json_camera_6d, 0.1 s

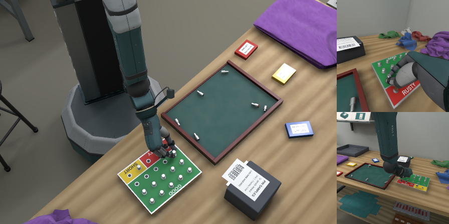R 12 123 1212, 57 55 61, -22 82 -53, 2, tips 15 34 124, 16 57 126, 7 44 67. Camera 1133, -1 -54 -84
{"arm": {"position": [0.012, 0.123, 1.212], "rotation": [0.790, -0.167, -0.591, -0.221, 0.820, -0.528], "gripper": 0.002, "thumb": [0.015, 0.034, 0.124], "index": [0.016, 0.057, 0.126], "middle": [0.007, 0.044, 0.067]}}

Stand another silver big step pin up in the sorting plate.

{"arm": {"position": [0.011, 0.125, 1.215], "rotation": [0.790, -0.167, -0.590, -0.222, 0.820, -0.528], "gripper": 0.000, "thumb": [0.015, 0.039, 0.123], "index": [0.016, 0.052, 0.124], "middle": [0.007, 0.044, 0.066]}}
